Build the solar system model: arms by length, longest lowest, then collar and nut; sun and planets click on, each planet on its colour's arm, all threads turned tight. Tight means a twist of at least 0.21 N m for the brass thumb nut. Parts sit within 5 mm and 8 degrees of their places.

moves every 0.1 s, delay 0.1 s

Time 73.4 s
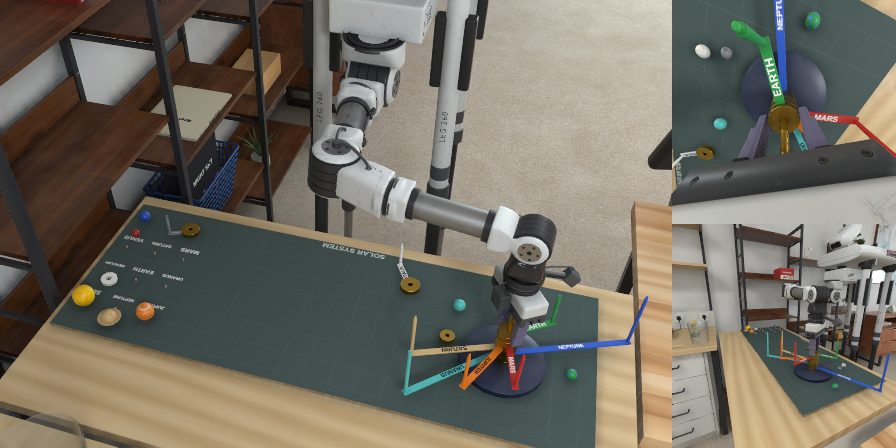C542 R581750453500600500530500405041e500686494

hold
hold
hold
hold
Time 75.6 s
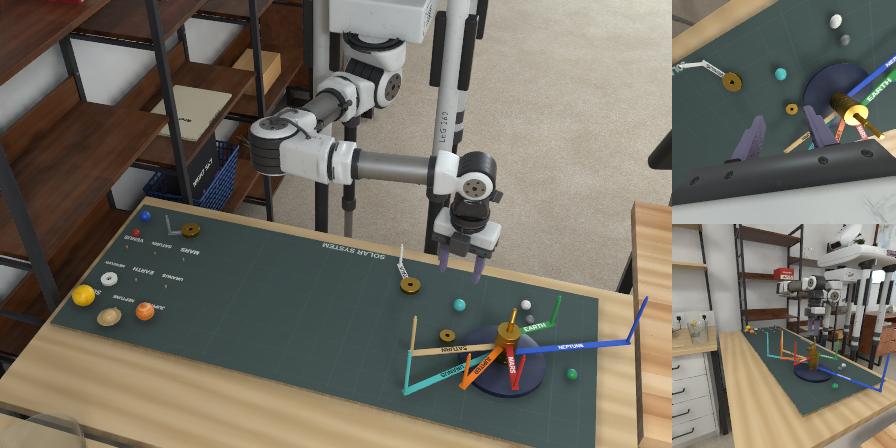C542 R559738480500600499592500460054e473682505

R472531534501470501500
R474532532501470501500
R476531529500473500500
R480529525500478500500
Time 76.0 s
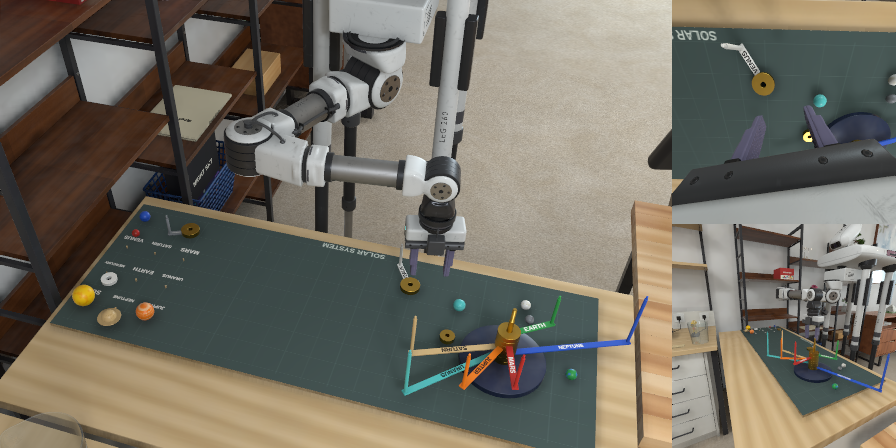C542 R547751494500600499600500502054e460689514

R485524518500484500500
R490518512501489500500
R494512506501494500500
R497508503
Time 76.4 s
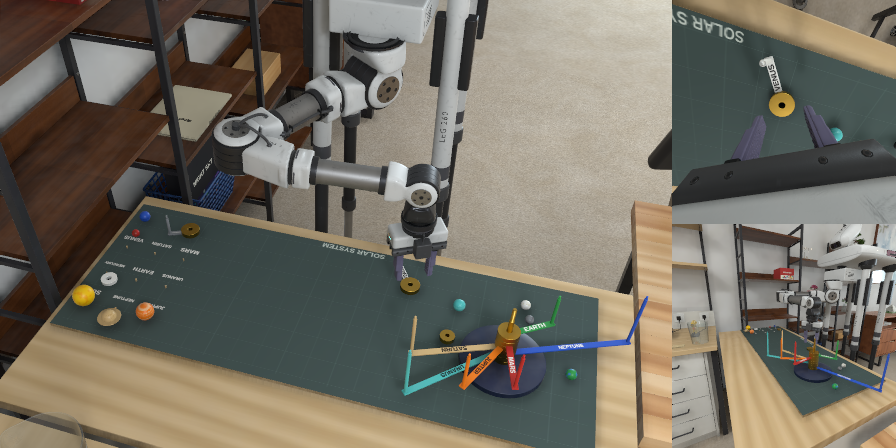C542 R541760501501600500597500524054e453694521

R499504501500499500500
hold
hold
R500504500
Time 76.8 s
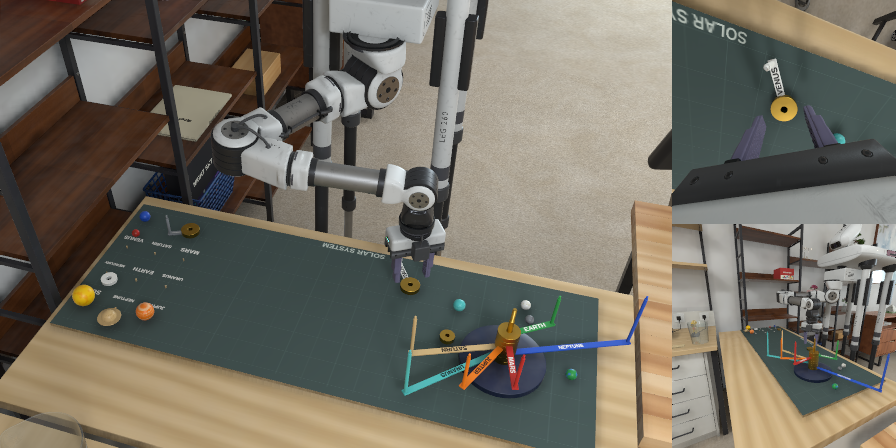C542 R541762501501600500597500526054e452695522

R500509500
R501512500
R501513500
R500513500
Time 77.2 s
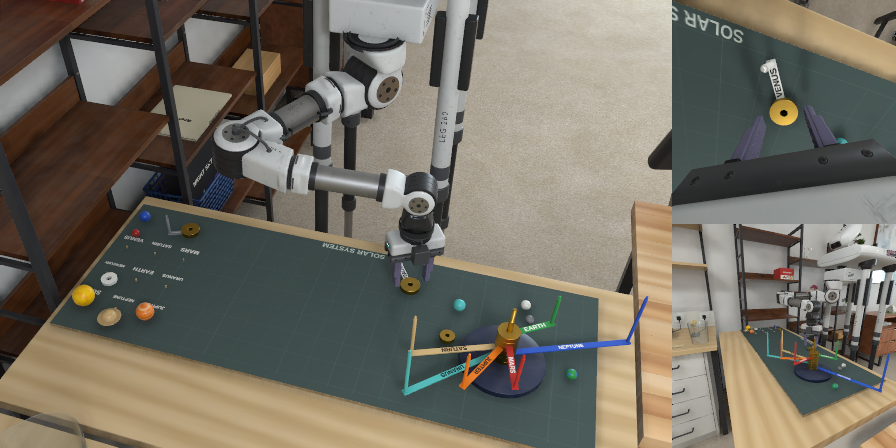C542 R541765501501600500597499526054e452696522

R500511500
R500508500
R500505500
hold
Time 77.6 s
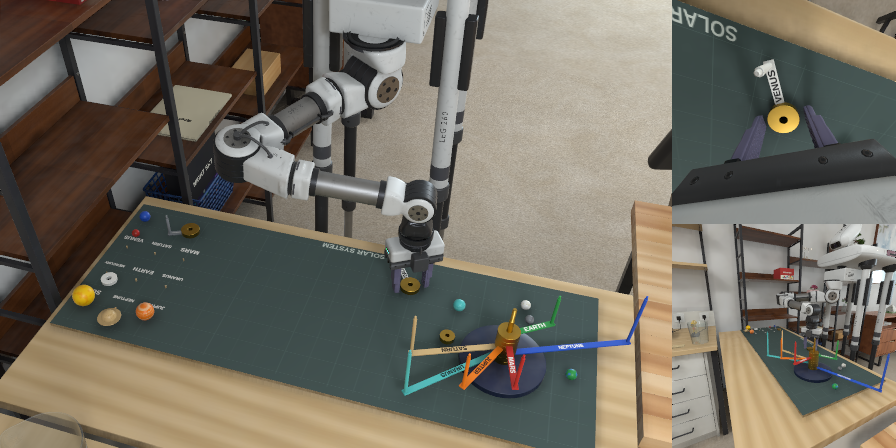C542 R541770501501600500597500526054e453698522

hold
R500500500500500500460
R500500500500500501460
R500500500500500501460e501503499
R500500500500500500460
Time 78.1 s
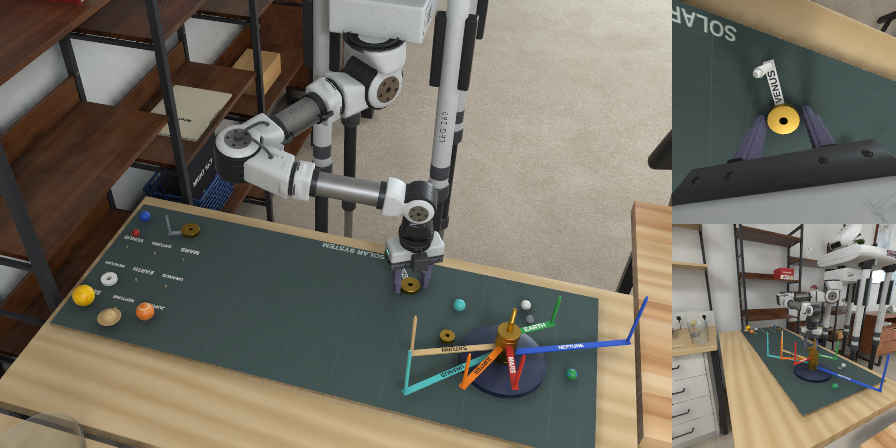C542 R541770501500600500597500526043e453698521

R500500500500500499490
R500500500500500500490
R500500500500500500490
hold
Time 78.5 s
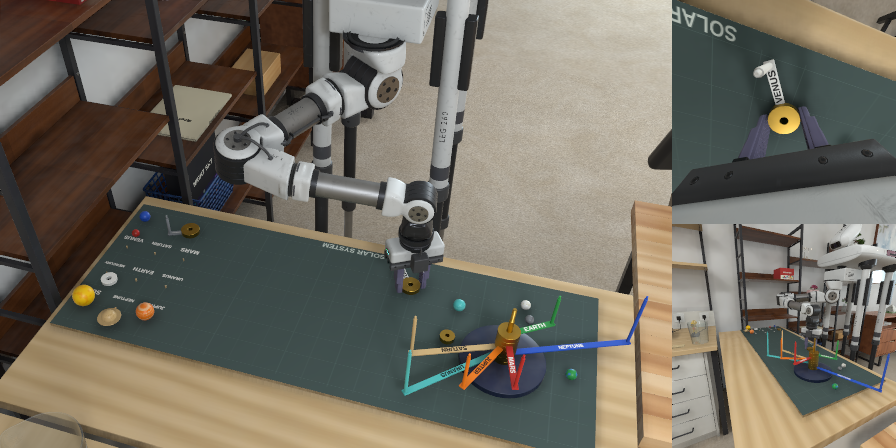C542 R541770501500600500597500525041e453699522

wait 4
R500497500
R500493499
R500485499500501500500
R501477498500503500500
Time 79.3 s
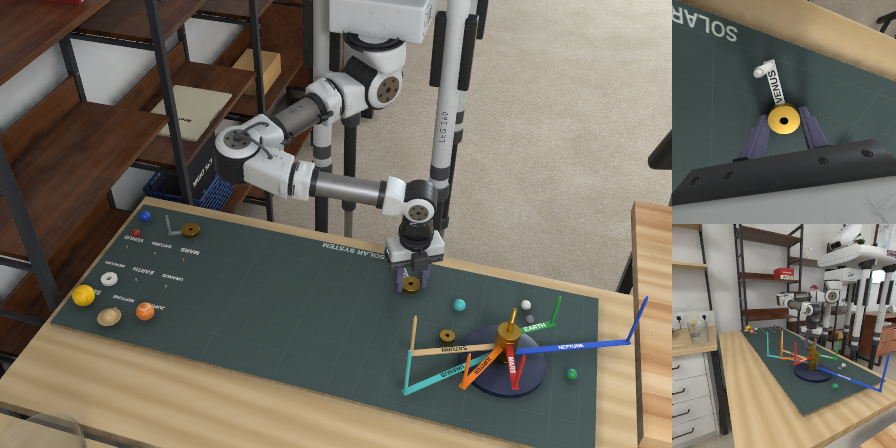C542 R541768501500600500597500525041e453698522

R505467494500510500500
R509462490500519500500
R513462484500528500500
R517465480500534500500
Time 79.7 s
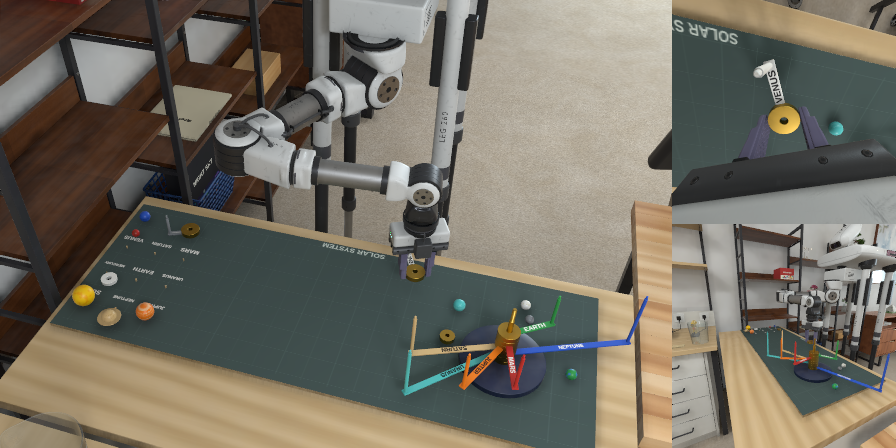C542 R543756499500600500599500511041e454692520

R519470478500537500500e519488482
R519474478500539500500
R519477477500540500500
R519479477499541500500
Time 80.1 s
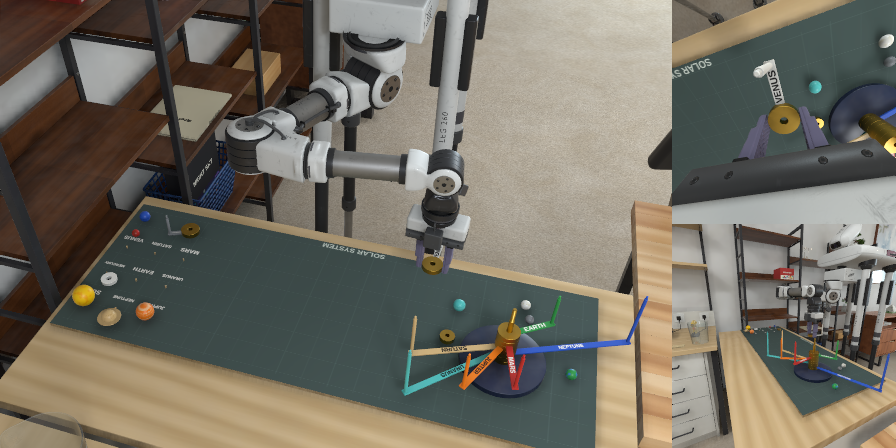C542 R551742489500600500588500453041e464685511

R520482477499541500500
R520484476500541500500
R520485476500542500500
R519486476499542500500
